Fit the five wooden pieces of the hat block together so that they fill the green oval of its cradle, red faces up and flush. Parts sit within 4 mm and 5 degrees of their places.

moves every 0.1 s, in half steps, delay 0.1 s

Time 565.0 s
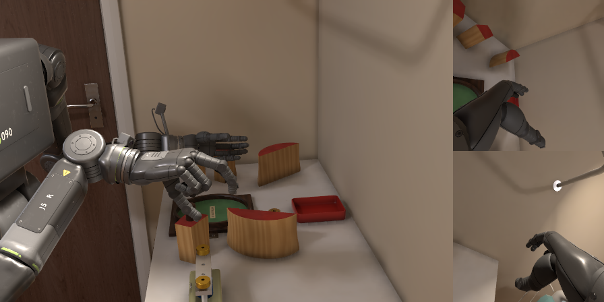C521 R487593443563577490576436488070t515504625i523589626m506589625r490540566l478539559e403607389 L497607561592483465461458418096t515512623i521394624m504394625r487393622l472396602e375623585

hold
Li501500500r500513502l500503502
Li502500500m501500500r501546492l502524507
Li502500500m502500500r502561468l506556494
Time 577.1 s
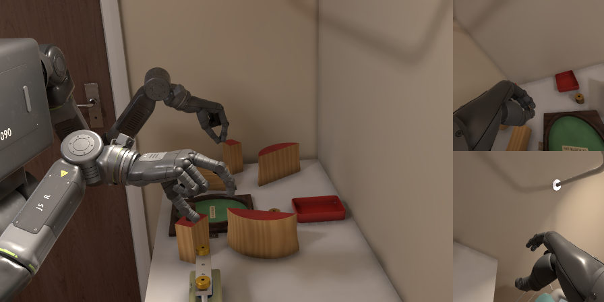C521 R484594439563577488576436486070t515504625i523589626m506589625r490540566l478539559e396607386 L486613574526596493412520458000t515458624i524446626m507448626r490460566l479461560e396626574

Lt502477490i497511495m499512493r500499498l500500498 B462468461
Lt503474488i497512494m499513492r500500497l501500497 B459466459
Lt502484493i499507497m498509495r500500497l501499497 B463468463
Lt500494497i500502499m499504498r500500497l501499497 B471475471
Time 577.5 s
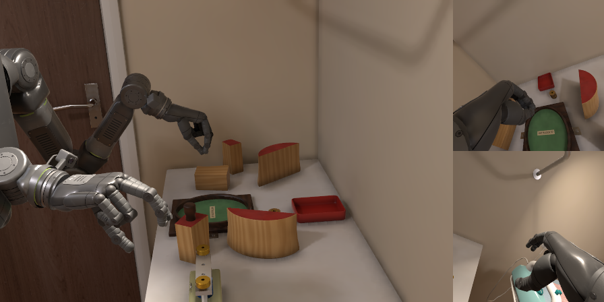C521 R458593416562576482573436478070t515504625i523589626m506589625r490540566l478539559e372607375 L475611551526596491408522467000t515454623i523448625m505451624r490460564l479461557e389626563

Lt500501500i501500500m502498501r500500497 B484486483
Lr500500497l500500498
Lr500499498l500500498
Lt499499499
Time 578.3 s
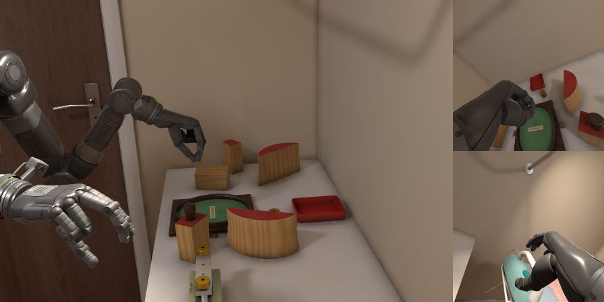C521 R449593409561577479572436475070t515504625i523589626m506589625r490540566l478539559e357607371 L471611543525596490407521471000t516456623i524446625m506450625r490459560l478460554e384626557

Li499502500
hold
hold
L499500508502506498500t499502500i500499500m500497501r500500501
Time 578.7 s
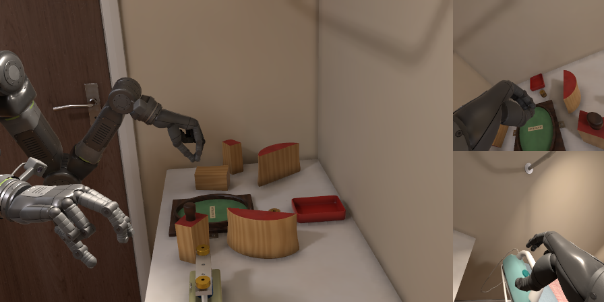C521 R450593409561577479572436475070t515504625i523589626m506589625r490540566l478539559e357607371 L472612543525596490407521471000t516456623i524446626m506450625r490459560l478460555e384626557

L498502518505516495500t499519503i502484502m500480504r500500502l500500502
L497508539513528490500t499539502i501467501m500465503r500501505l501502503
L497512555516540486500t499543500i500468500m500459499r500501505l501502503
L496514565520548483500i499474498r500501503l501501503
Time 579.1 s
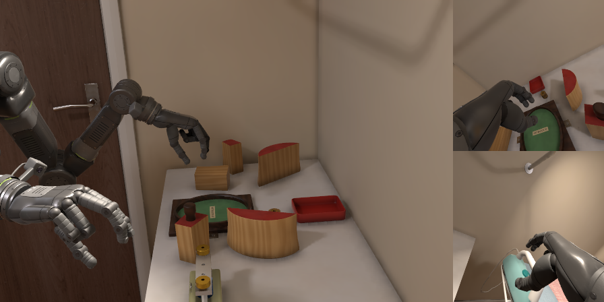C521 R450593409561577479572436475070t515504625i523589626m506589625r490540566l478539559e357607371 L471613549528596492405527487043t515482626i525423627m506424628r490459563l479461557e379625562

L496514569522550483500r500500502
L496514569524550483500i499493499l500499501
L498514569526552483500t500501500e455454562
L498516569528552484500t500499501e470454554
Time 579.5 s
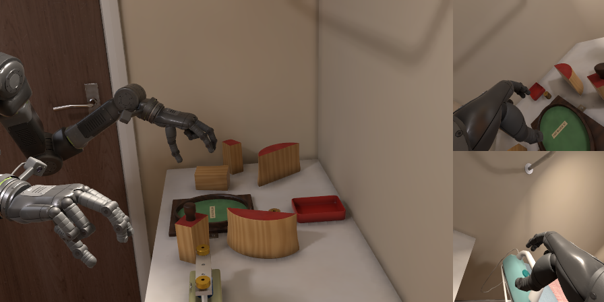C521 R450593409561577479572436475070t515504625i523589626m506589625r490540566l478539559e357607371 L471617566539592496413538533084t515503624i524405625m506404625r490460566l479461559e363614581

L498516569528550484500m500501500e483458546
L498514569530548484500e496464537
L498514567531548486500e510470529
L498514567533548488500e519474526
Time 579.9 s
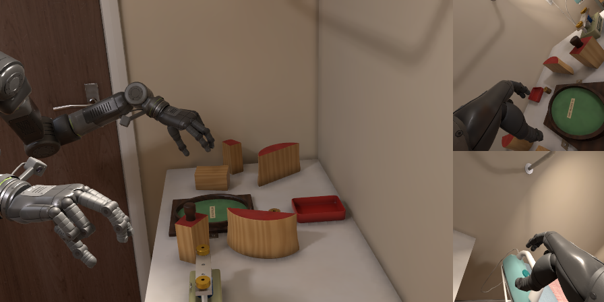C521 R450593410561577479572436475070t515504625i523589626m506589625r490540566l478539559e357607371 L471620582548588500436535568082t515502625i523404625m506404625r490460566l479461559e361606589

L498514567535550488500
L498516567537548487500
L498518569537546487500
L496526569539546489500
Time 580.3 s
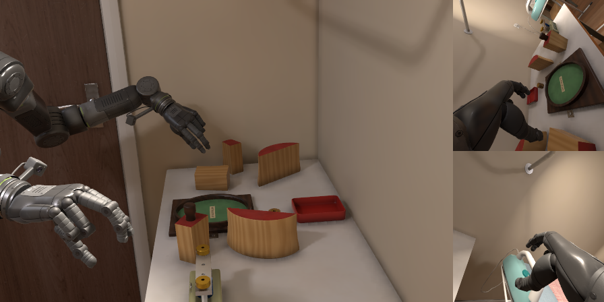C521 R450593410561577479572436475070t515504625i523589626m506589625r490540566l478539559e357607370 L471624597557582504467518593082t515502625i523404625m506404625r490460566l479461559e368601594

L498534567539544491500
L499546559535538492500
L498552547529530492500
L499550526520518496500
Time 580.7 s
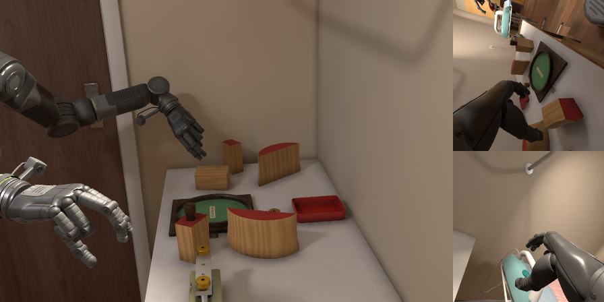C521 R450593410561577479572436475070t515504625i523589626m506589625r490540566l478539559e357607370 L470632609563577506493498600082t515502625i523404625m506404625r490460566l479461559e373596597

L501538510
L500522500
L500510498502500500500
L500500498
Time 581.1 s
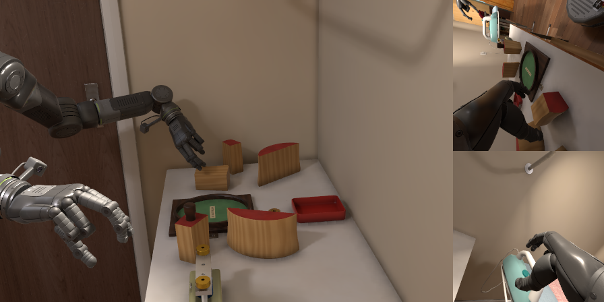C521 R450593409561577479572436475070t515504625i523589626m506589625r490540566l478539559e357607370 L470639612564576507498492600082t515502625i523404625m506404625r490460566l479461559e375597596

hold
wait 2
L502496496496496500500
L501494494488490499500
L503492492478480499500
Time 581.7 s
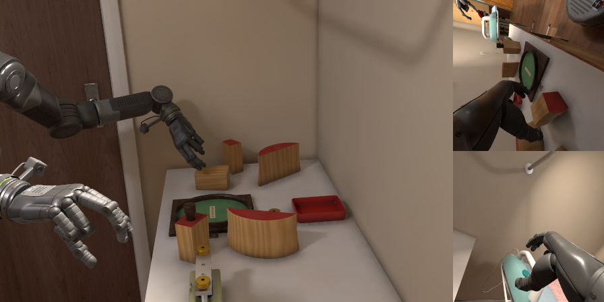C521 R450593409561577479572436475070t515504625i523589626m506589625r490540566l478539559e357607370 L470639612564576508497492600082t515502625i523404625m506404625r490460566l479461559e375597596

L503490488469470498500
L504488485463464496500
L504488485459462497500e477530477
L505488487459460497500
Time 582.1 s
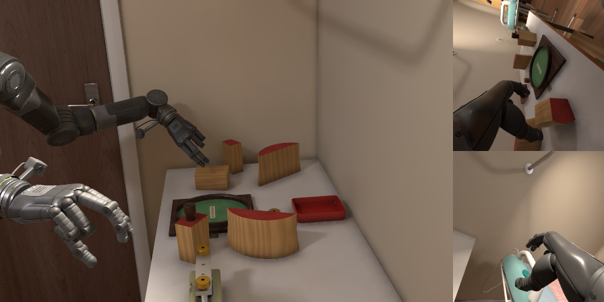C521 R450593409561577479572436475070t515504625i523589626m506589625r490540566l478539559e357607370 L471638610564576504478513597082t515502625i523404625m506404625r490460566l479461559e373602593

L503490488459460497500
L503490490460460499500
L505490489458460499500
L503492492458462499500
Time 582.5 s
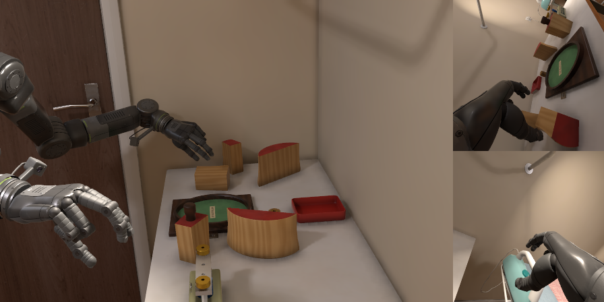C521 R450593409561577479572436475070t515504625i523589626m506589625r490540566l478539559e357607370 L472635607565576499449544574082t515502625i523404625m506404625r490460566l479461559e366611585

L503494492458462499500
L503496494458460501500
L502496496460460503500
L500496496460462503500
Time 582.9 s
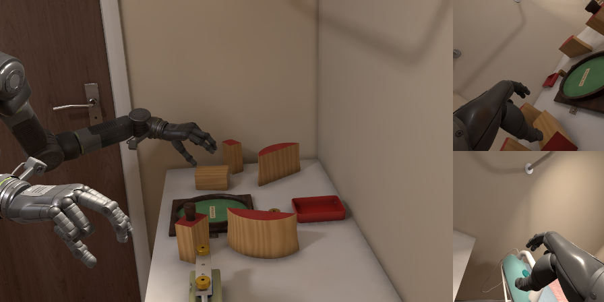C521 R450593409561577479572436475070t515504625i523589626m506589625r490540566l478539559e357607370 L472635606566575494434561544082t515502625i523404625m506404625r490460566l479461559e363616579

L500496496458462503500e473514477
L502498498458460503500
L500500500458460503500
L500500500458462505500
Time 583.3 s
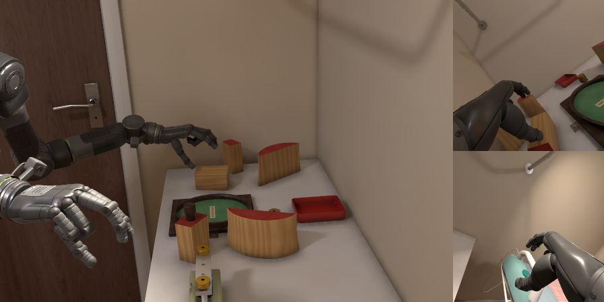C521 R449593409561577479572436475070t515504625i523589626m506589625r490540566l478539559e357607371 L472634606566574490425566498082t515502625i523404625m506404625r490460566l479461559e356620573

L500502502458462505500
L500502504458462505500
L500502504457462507500e513526454
L500502504457462507500
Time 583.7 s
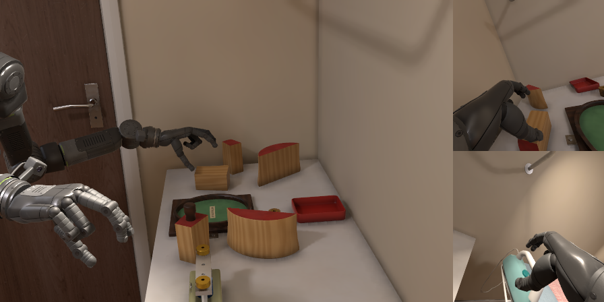C521 R449593410561577479572436475070t515504625i523589626m506589625r490540566l478539559e357607371 L472635607567573485429556458082t515502625i523404625m506404625r490460566l479461559e355622568

L499504506457460509500
L497506508457460509500
L497506510459462509500
L497508510459464511500
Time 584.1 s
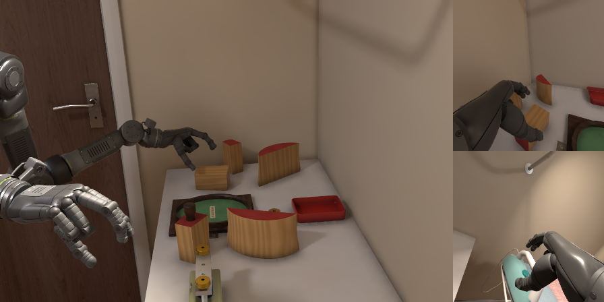C521 R450593409561577479572436475070t515504625i523589626m506589625r490540566l478539559e357607371 L472636608567572481441536428082t515502625i523404625m506404625r490460566l479461559e363628556

L497508512459464511500
L497508512463466511500
L497508510469472510500
L497504506477478507500
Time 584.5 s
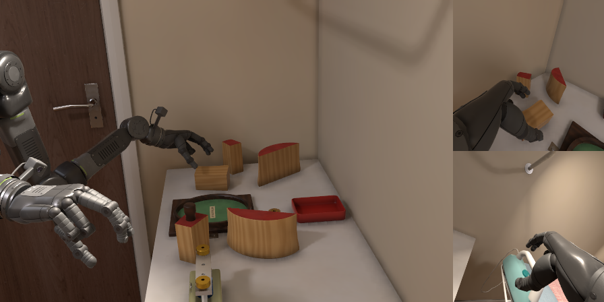C521 R450593409561577479572436475070t515504625i523589626m506589625r490540566l478539559e357607371 L471638611567570477464504407082t515502625i523404625m506404625r490460566l479461559e378630546

L499502506485486506500
L500500502490492503500
hold
hold
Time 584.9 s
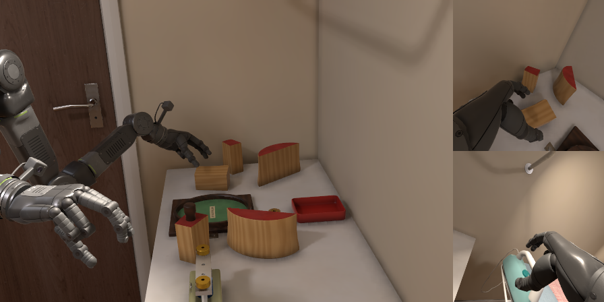C521 R450593409561577479572436475070t515504625i523589626m506589625r490540566l478539559e357607371 L471639612567570476473493404082t515502625i523404625m506404625r490460566l479461559e381630545

L500498498500500500500
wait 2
L500508500t500501500
L498520500t501492501i500505501m500505500r500500499l500500499
L498528500t501500500i500502500m500502500r499500500l500500501
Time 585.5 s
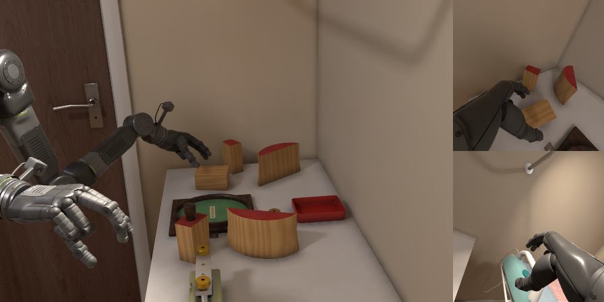C521 R450593409561577479572436475070t515504625i523589626m506589625r490540566l478539559e357607371 L470642612567570476473493404080t515501625i523405626m506406625r490460566l479461559e381630544

L500530500t500495500i500504500m500503500r500500499l501500500
L500532498t501482500i500509500m500509499r500500497l500500498
L500532498t500502500i501500500m501500500r501500500l500500501
L500530498t500506499i500496500m500496500r500500501l500500501
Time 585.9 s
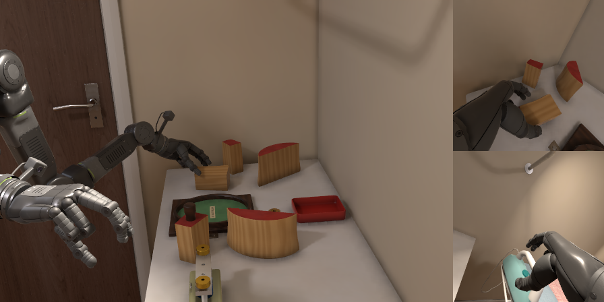C521 R450593409561577479572436475070t515504625i523589626m506589625r490540566l478539559e357607371 L470649612567570476473493404062t516489626i524413626m506412625r490460564l479461558e379630543

L500524498
L500516498
L500506498
hold
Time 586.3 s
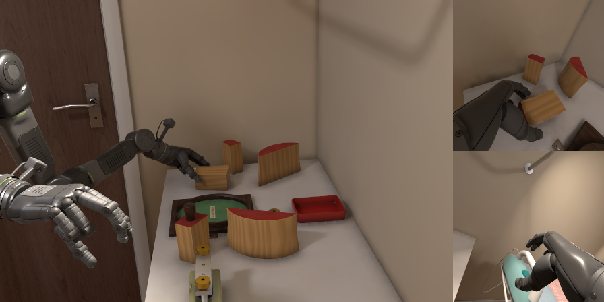C521 R450593409561577479572436475070t515504625i523589626m506589625r490540566l478539559e357607371 L470653612567570476473493404078t515500625i523407626m506406625r490460566l479461560e379630543

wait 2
Lt500496500i500503500m500505500
hold
Lt500496500i500503500m500505500
Lt500496500i500503500m500505500
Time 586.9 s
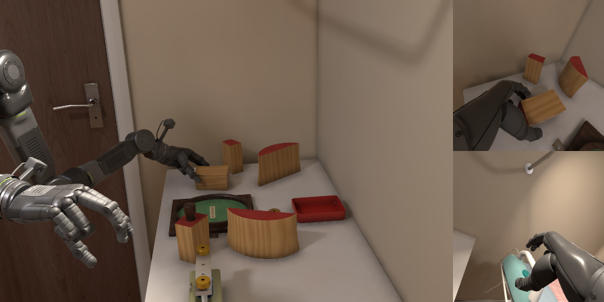C521 R450593409561577479572436475070t515504625i523589626m506589625r490540566l478539559e357607371 L470653612567570476473493404072t515497625i523409626m506410625r490460566l479461560e379630543

Lt500496500i500503500m500505500
Lt500496500i500503500m500505500
Lt500496500i500504500m500505500
Lt500496500m500505500
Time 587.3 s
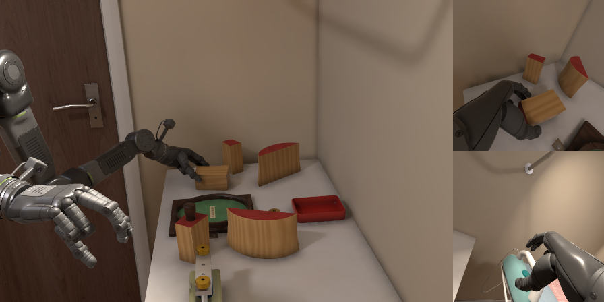C521 R450593409561577479572436475070t515504625i523589626m506589625r490540566l478539559e357607371 L470653612567570476473493404062t515492625i523413626m506416625r490460566l479461560e379630543

Lt500496500i500504500m500505500
Lt500496500i500504500m501500500
Lt500501500i500504500
Li500504500
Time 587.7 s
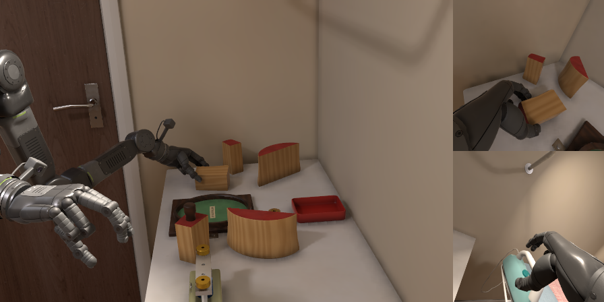C521 R450593409561577479572436475070t515504625i523589626m506589625r490540566l478539559e357607371 L470653612567570476473493404056t515490625i523418626m506418625r490460566l479461560e379630543

Li500505500
hold
Lt501484499i500506499m499507499r500500499l500500499
Lt502467494i499513498m499515497r500500497l500500497
Lt503456487i498520495m499520494l501500497
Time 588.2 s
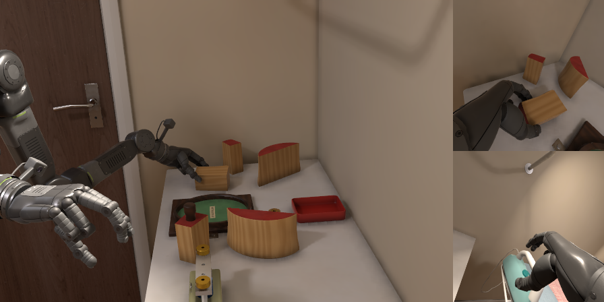C521 R450593409561577479572436475070t515504625i523589626m506589625r490540566l478539559e357607371 L470653612567570476473493404054t515490625i523421626m507420625r490460566l479461560e379630543

Lt503458488r500500497
L500492500t504457487i498524494m500523493r500500497l501499497
L500480500t504458487
L502462500r500500497l500500498
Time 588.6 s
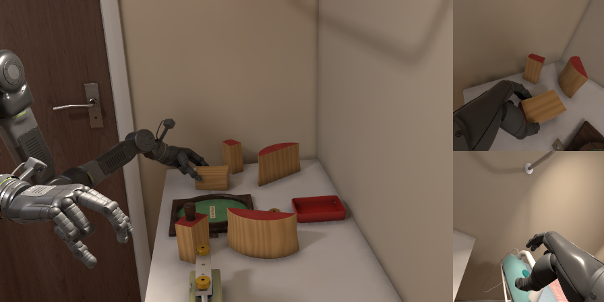C521 R450593409561577479572436475070t515504625i523589626m506589625r490540566l478539559e357607371 L470652612567570476473493404051t515486624i523421625m506420625r490460562l479461556e379630543

L502444498i498524495m499523493r500500497l500500498
L501432494504502502500
L505428487509504505500
L511434476519508510500r500499498l500499498
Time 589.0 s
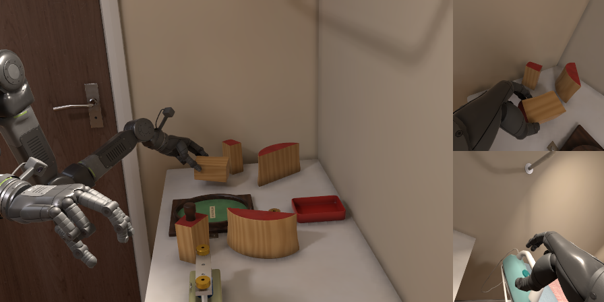C521 R450593409561577479572436475070t515504625i523589626m506589625r490540566l478539559e357607371 L471641612566571477472494404050t515486624i524421625m506420625r490460558l479460553e381630545

L519444459534514516500
L524460447545518521500
L527474442547520524500r499499499l500499499e482500520
L527484440546524527500e482498530
